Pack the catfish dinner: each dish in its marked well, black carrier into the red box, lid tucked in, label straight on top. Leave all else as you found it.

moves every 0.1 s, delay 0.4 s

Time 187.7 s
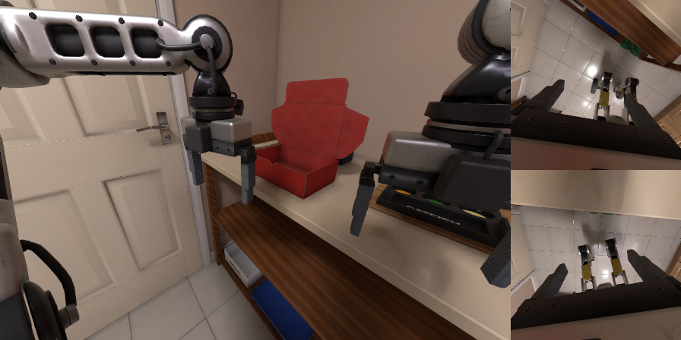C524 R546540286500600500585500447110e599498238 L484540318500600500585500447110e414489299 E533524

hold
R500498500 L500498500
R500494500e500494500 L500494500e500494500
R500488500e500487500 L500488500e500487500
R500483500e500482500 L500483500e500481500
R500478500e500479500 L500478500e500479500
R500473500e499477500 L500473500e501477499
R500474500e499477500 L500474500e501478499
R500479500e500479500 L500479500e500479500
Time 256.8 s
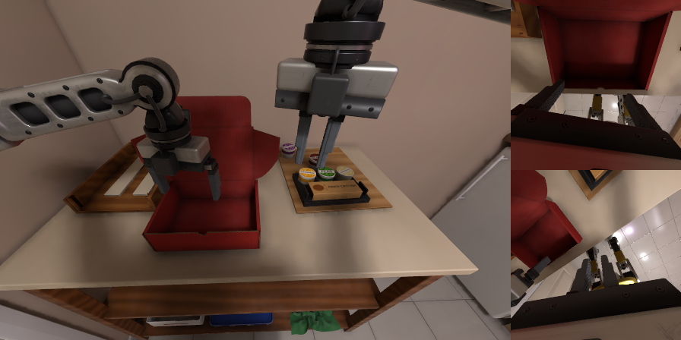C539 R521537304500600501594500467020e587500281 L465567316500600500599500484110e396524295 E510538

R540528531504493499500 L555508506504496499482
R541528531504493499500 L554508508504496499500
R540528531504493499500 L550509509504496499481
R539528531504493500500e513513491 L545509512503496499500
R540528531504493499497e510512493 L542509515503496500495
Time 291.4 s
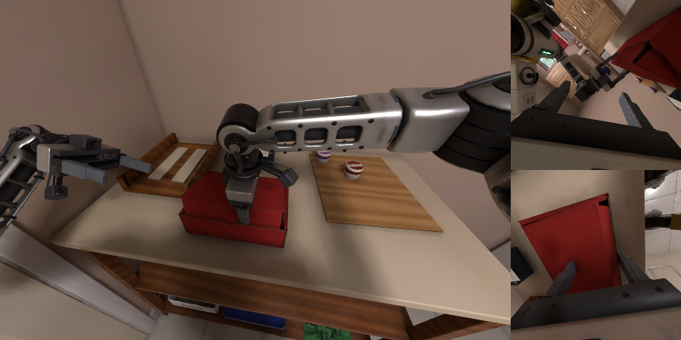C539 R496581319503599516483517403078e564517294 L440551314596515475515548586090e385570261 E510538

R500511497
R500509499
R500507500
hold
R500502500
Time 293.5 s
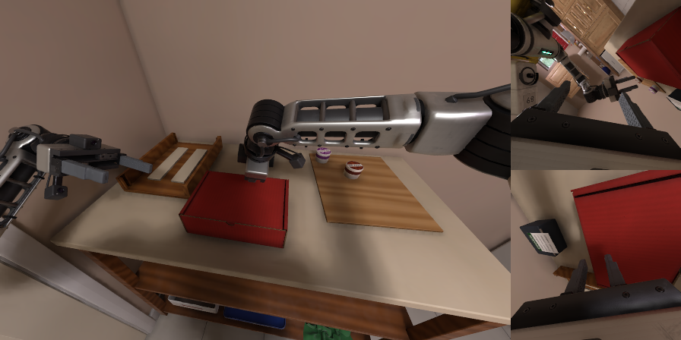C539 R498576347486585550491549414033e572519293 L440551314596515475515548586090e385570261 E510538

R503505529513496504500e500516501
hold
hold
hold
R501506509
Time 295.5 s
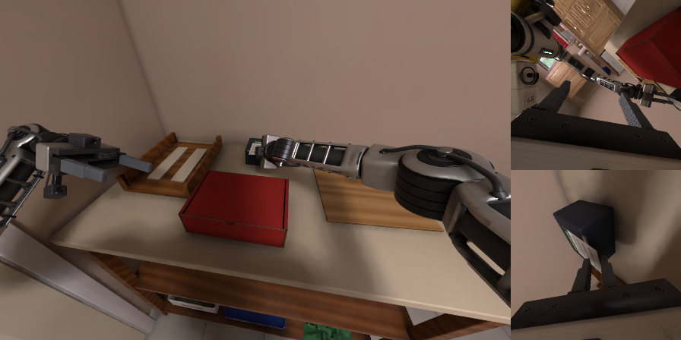C539 R503588392469553579491581442014e564539295 L440550314596515475515548586090e385570261 E510538

hold
R500494502
R501486505
R501478507
R501477507e496484501
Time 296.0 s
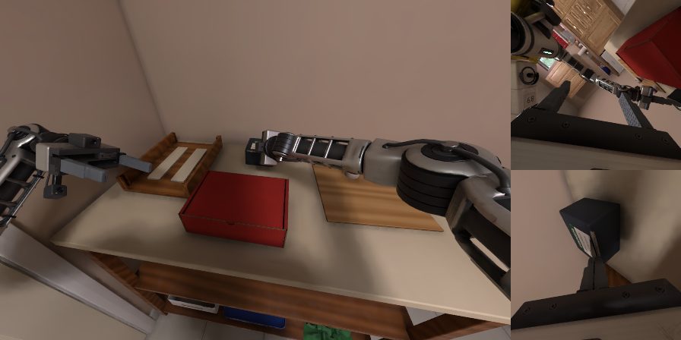C539 R503585393469553579491581442000e564537295 L440550314596515475515548586090e385570261 E510538

R500475506
R501474504
R500473495
R498470484
R495474473
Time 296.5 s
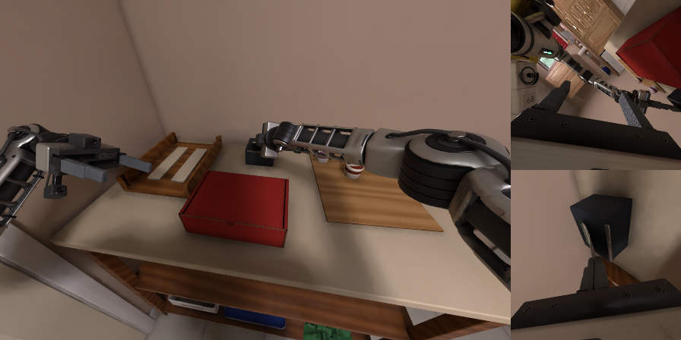C539 R504578395469553579491581442000e563533295 L440551314596515475515548586090e385570261 E510538

R492483465
R490493458
R489499453500501500500
R488502451e515493494
R487503451e511494495
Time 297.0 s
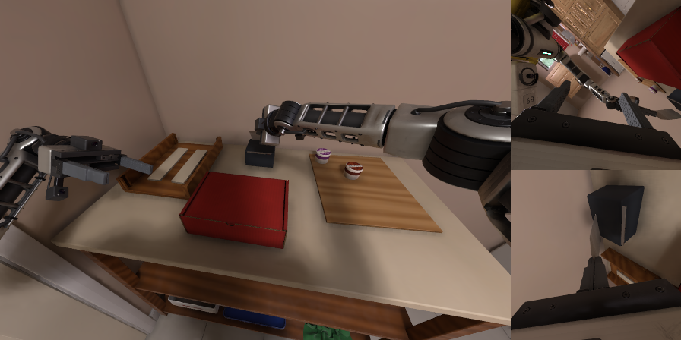C539 R503564389469553579491581442000e568523294 L440551314596515475515548586090e386570261 E510538

R487504451e507497497
R487503450e504496498
R488503450e501496499
R488503451e495499501
R487503451e492498502
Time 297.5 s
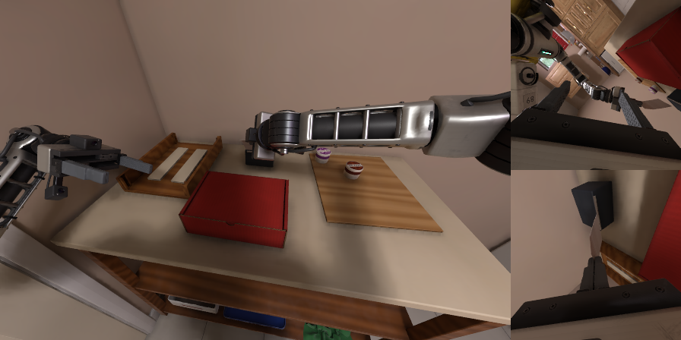C539 R497562365470553579491581442000e577518291 L440551314596515475515548586090e385570261 E510538

R488503454e488498503
R493502471500501500500
hold
R499501500
hold
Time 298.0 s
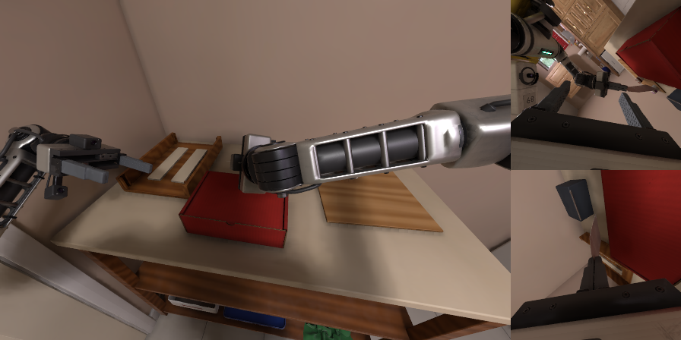C539 R490563338470553579491581442000e577516291 L440551314596515475515548586090e385570261 E510538

R500502500
R500510500
R500519500
R499520498
R499518495
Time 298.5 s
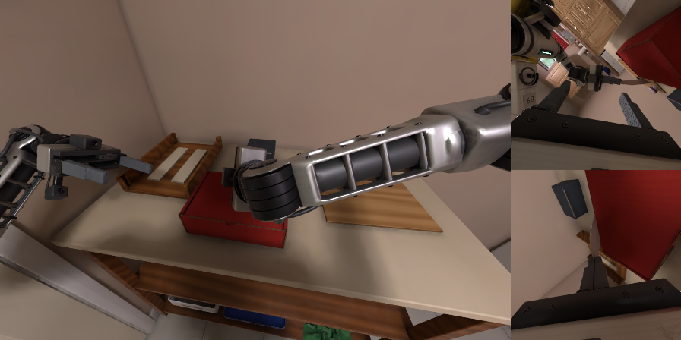C539 R489564331471553580490581442000e574516292 L440551314596515475515548586090e385570261 E510538

R499516493
R499515492
R499514492
R498513492
R498513494
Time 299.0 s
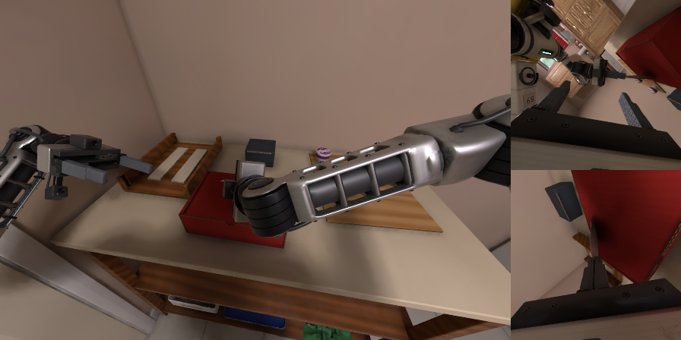C539 R488572330471553580490581442000e573522293 L440551314596515475515548586090e385570261 E510538

R499513495
R500512496e496505501
R500511496500500500510
R500507497499500500509
R500503498
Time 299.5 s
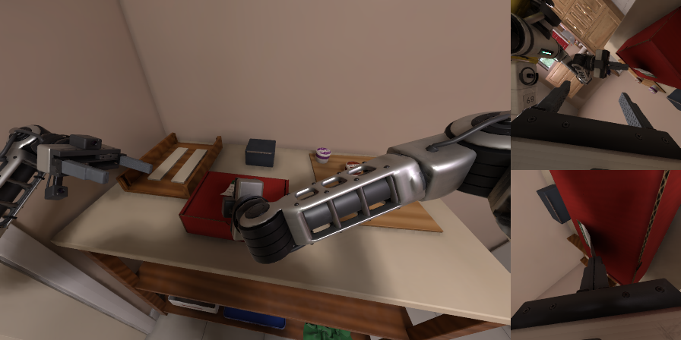C539 R488579326471553580490581442000e571527294 L440551314596515475515548586090e385570261 E510538

R500500500500500500500
hold
hold
hold
hold
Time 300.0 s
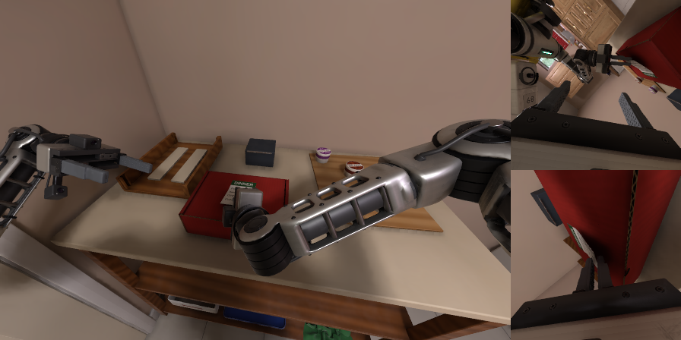C539 R487584324471553579490581442008e570529294 L440551314596515475515548586090e385570261 E510538

R499493492
R498487485498500500503
R498488489491500501500
R500495499481500503507
R502502509470500505500
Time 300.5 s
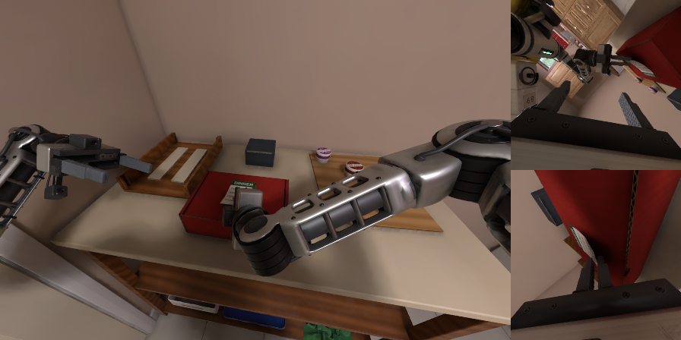C539 R487584324471553580490581442008e570529294 L440551314596515475515548586090e385570261 E510538

R503505514463500506507
R503505516461500507500
R502504515462500507503
R501506511469500506500
R500508506478500505500
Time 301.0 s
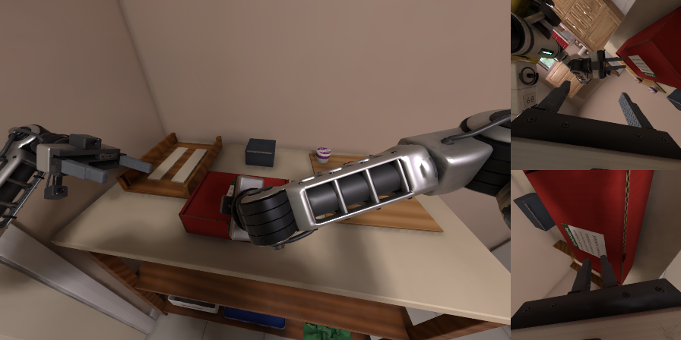C539 R487580322469571563487563423018e575525293 L440551314596515475515548586090e385570261 E510538

R500512502488500503500
R500515500
R501511499
hold
R500496500
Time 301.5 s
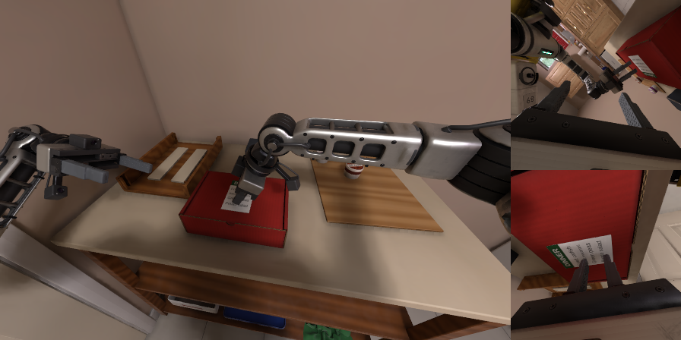C539 R488583329459590513483507402028e577530293 L440551314596515475515548586090e385570261 E510538

R501489502
R503488516
R506495531
R504506526
R501513510
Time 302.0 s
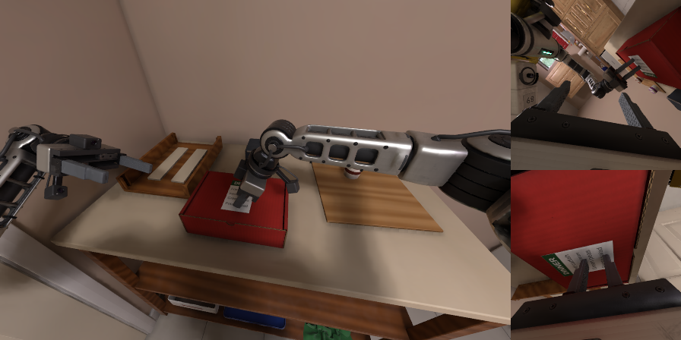C539 R488587329458590510483503402028e576533293 L440551314596515475515548586090e385570261 E510538

R500511501
hold
hold
R500490500
R502477499500500499518
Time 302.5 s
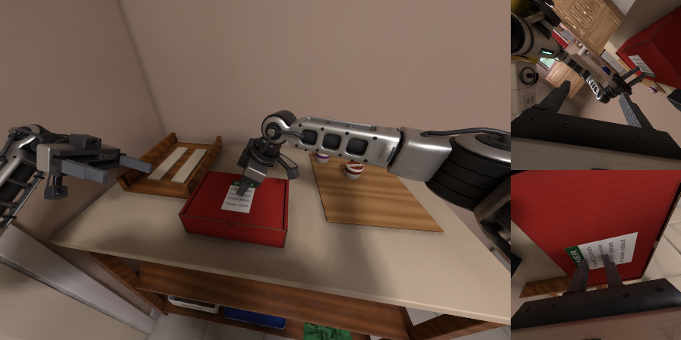C539 R490586338458590509483503401028e573533293 L440551314596515475515548586090e385570261 E510538

R508465495
R517462491500500500529
R529467486
R537474481500500500515
R543480477
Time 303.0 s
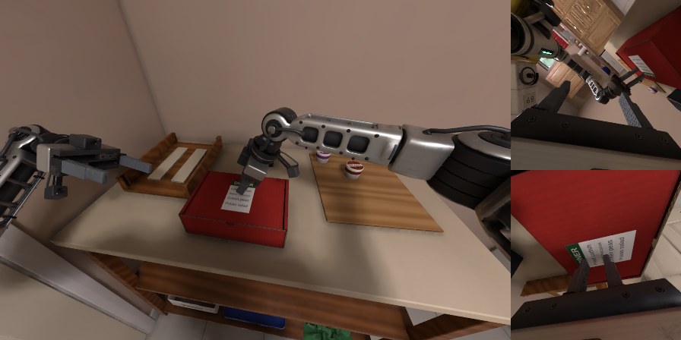C539 R490584338458590510483503402028e573531293 L440551314596515475515548586090e385570261 E510538

R547483475499499500516e544492475
R549485475e543492471
R549485475500500500516
R548486475
R545487476
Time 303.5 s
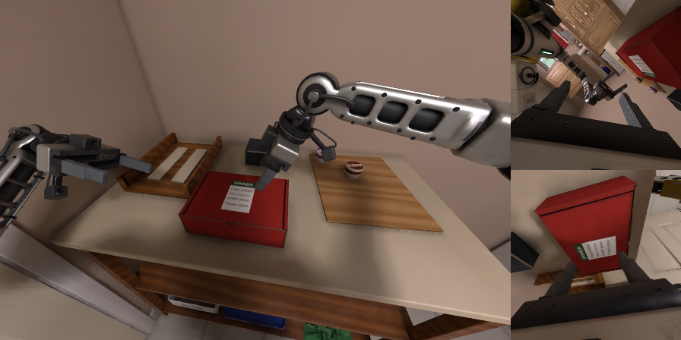C539 R506566330459590510483503402078e590524287 L440551314596515475515548586090e385570261 E510538

R528492485
R510497495
hold
hold
hold
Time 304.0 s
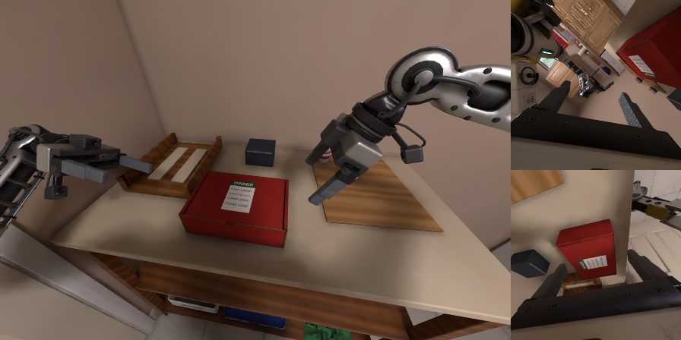C539 R531558317458590511483504402110e612522269 L440551314596515475515548586090e385570261 E510538

hold
hold
hold
hold
hold
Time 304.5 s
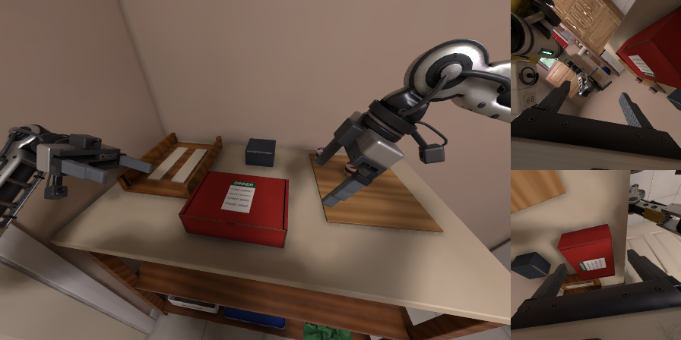C539 R534557315459590510483503401110e613522267 L440551314596515475515548586090e385570261 E510538

hold
hold
hold
hold
hold
